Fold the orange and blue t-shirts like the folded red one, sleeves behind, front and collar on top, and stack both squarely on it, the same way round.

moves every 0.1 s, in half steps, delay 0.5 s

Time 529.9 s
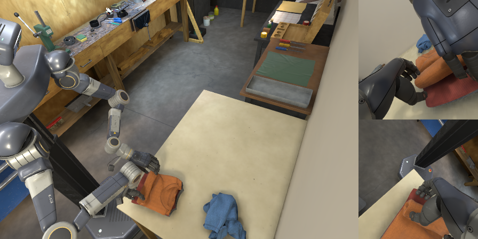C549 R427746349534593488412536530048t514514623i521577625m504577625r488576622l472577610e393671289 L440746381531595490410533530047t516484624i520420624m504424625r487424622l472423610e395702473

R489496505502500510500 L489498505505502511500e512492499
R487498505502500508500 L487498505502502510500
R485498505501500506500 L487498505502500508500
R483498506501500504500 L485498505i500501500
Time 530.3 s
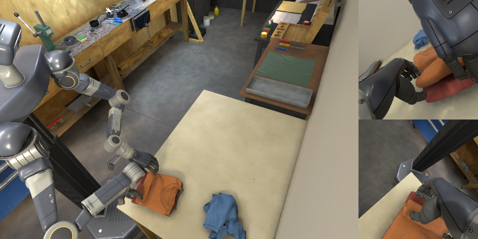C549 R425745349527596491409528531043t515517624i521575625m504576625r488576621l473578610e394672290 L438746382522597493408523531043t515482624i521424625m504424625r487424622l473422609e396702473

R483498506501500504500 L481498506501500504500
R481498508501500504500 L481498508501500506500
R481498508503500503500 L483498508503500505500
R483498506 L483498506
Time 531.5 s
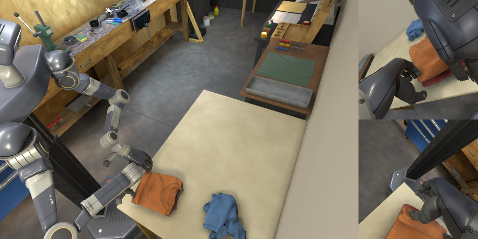C549 R415745352514599495406515532042t515518624i521575625m504575625r488576621l473578610e392674290 L429745385506600498406506532042t515482624i521425625m504424625r487424622l473422609e396701473

R498492500500504500500 L498492502
R498486500500508502500 L498486502500498502500
R498482500500510500500 L498484502e510494498
R500480500500510500500 L500482502
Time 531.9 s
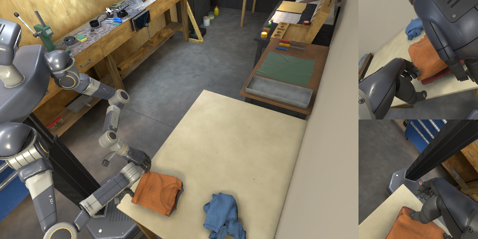C549 R414745353514599495406514532042t515518624i521575625m504575625r488576621l473578610e392674290 L427745385505600499405505532042t515482624i521425625m504424625r487424622l473422609e395702474

R500480500500510500500 L503480503
R500480500500510500500e499490494 L503482505500498500500
R500480500500512500500 L503482505
R502480498500512500500 L503480503500498502500
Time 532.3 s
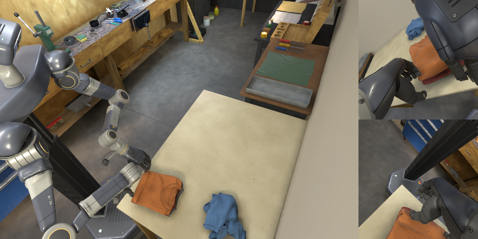C549 R414743353513599495407514535042t515518624i521575625m504575625r488576621l473578610e391674290 L427743385504600499405504531042t515482624i521425625m504424625r487424622l473422609e396702473

R502480498500512500500 L503482505
R502482500500514500500 L504484507
R504484499500520500500 L508484507500498500500
R508484498502526502500 L510486506500496500500
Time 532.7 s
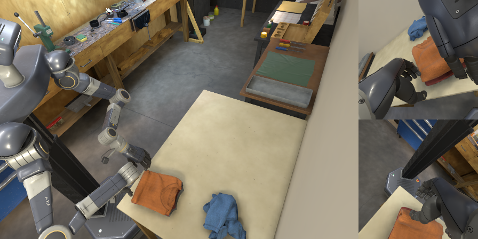C549 R414738352512599494410514542042t515518624i521575625m504575625r488576621l473578610e390672288 L428739386504600499405504531042t515482624i521425625m504424625r487424622l473422609e397701473

R509486496502528502500 L510488508500496500500
R511486494502530502500 L514488509500496500500
R515486493504530501500 L519488510500496502500
R519486492504530501500e482498492 L521486510500496502500
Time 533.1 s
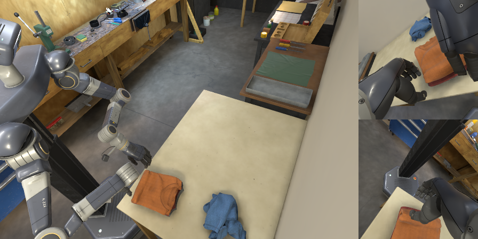C549 R415734352511599493416513552042t515518624i521575625m504575625r488576621l473578610e388671287 L430735387503600499405503530042t515482624i521425625m504424625r487424622l473422609e398700473

R523486491502532500500 L523486511500496500500
R525486491502532500500 L525488513500496500500e513488505
R526486488502532502500 L528488514500494500500e513486505
R528486488502534502500 L532488514500494500500
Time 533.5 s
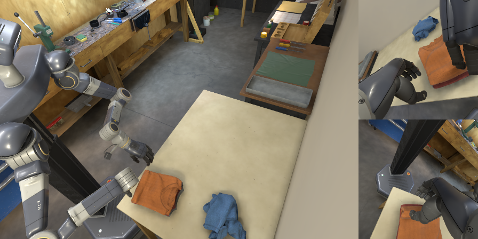C549 R418731350508599493429511570042t515518624i521575625m504575625r488576621l473578610e383672285 L433733388503600499404503527042t515482624i521425625m504424625r487424622l473422609e399699473

R532486487504534501500 L532490514500496500500
R534488486504534501500 L534488513500496500500
R535490484502534502500 L534490515500496502500
R535490484502536502500 L534490515500496502500
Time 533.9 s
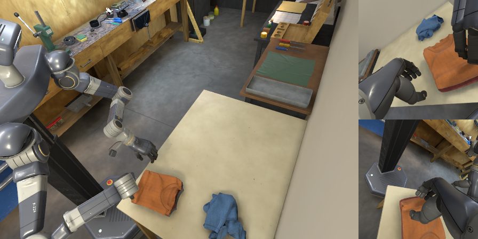C549 R423728348506600493448509585042t515518624i521575625m504575625r488576621l473578610e378672283 L439730391502600500403502523042t515482624i521425625m504424625r487424622l473422609e402697474

R538490486504536499500e496498499 L536490515500494500500
R540490485504534499500 L536492515
R537492484502534502500 L534494515500496500500
R536494486502536502500 L534494515500494500500e515486503
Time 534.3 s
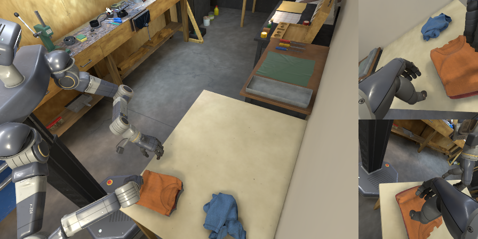C549 R431726345503600495472506596042t515518624i521575625m504575625r488576621l473578610e376673283 L446728393501600500402501520042t515482624i521425625m504424625r487424622l473422609e404695474

R538496486504536499500 L533496511500494500500
R538496486504534499500 L531496512500496500500
R536498486502534500500 L527498512500496500500
R534498488500536500500e502498500 L527498512500496500500
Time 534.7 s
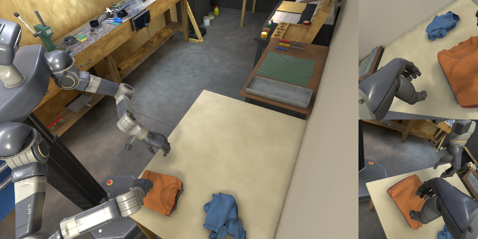C549 R440724341501600497499503600042t515518624i521575625m504575625r488576621l473578610e374673283 L455726396500600500401500517042t515482624i521425625m504424625r487424622l473422609e406693475

R535498490500536500500e504496499 L527498511500496500500
R535498490500534500500e506498501 L525500511500496500500
R535500492500534498500 L525500511500496498500
R537500492498534498500 L525498511500496498500
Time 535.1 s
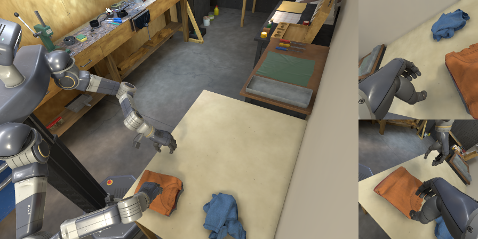C549 R448723337500600500526500597042t515518624i521575625m504575625r488576621l473578610e374675283 L462726399500600501401500513042t515482624i521425625m504424625r487424622l473422609e409691475

R538498494498532500500 L523498509500496500500
R538498494500532500500 L523500509498496500500
R538500494500532498500 L523500509498496500500
R536502494500532498500e519494502 L523500509500496500500
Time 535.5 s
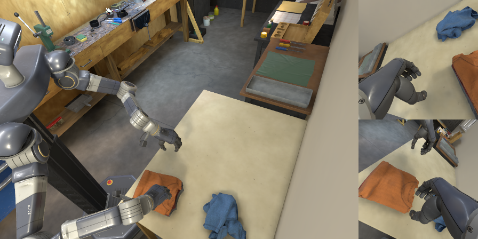C549 R457723335499600500551500586042t515518624i521575625m504575625r488576621l473578610e374674283 L468726401499600501400499510042t515482624i521425625m504424625r487424622l473422609e410689475

R536500494500532498500 L521498510500496498500
R536500494500530498500 L521498510500496498500
R536502494500530500500 L521500510500496500500e511486495
R536502496498528500500 L520500506500496500500
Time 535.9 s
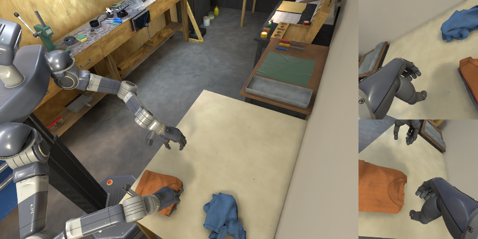C549 R466724333499600500571501570042t515518624i521575625m504575625r488576621l473578610e377675284 L474726403499600500400499506042t515482624i521425625m504424625r487424622l473422609e411688474

R534502497498526500500 L518500506
R534502497500526498500 L516500509500498500500
R532502497500526498500 L516500509500496500500
R530502498500526500500 L516500507
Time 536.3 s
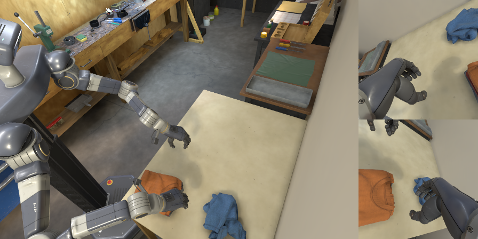C549 R474724331500600500586500551042t515518624i521575625m504575625r488576621l473578610e381674285 L480726404499600500400499503042t515482624i521425625m504424625r487424622l473422609e413687473

R528502498500524500500 L513500505500498498500
R528504498500522498500e529496512 L513500505500498498500
R526504498498520498500 L513500505500498500500
R524502499498518500500 L511500506500498500500
